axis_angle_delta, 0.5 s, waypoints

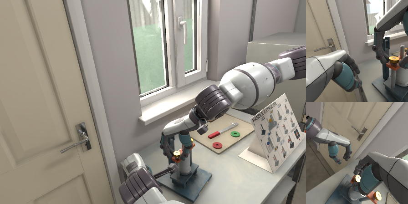R 733 -239 171, 2 -1 -100, 99 -17 2, 27, tips 21 34 153, 33 82 154, 9 82 154. L 834 -164 116, 0 -48 -88, -79 54 -30, 20, tips 22 -38 153, 30 -78 154, 6 -78 155. Base. Camera 575 329 663, 34 -84 -42, -94 -33 -9

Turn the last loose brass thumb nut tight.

right position: 0.0 -0.1 0.2; rotation: 0.02 -0.01 1.00 34.6; gripper: 2.8; thumb: 0.0 0.0 0.0; index: 0.0 0.0 0.0; middle: 0.0 0.1 0.0
left position: 0.0 0.0 0.0; thumb: 0.0 0.0 -0.1; index: 0.0 -0.1 0.0; middle: -0.1 0.0 0.0
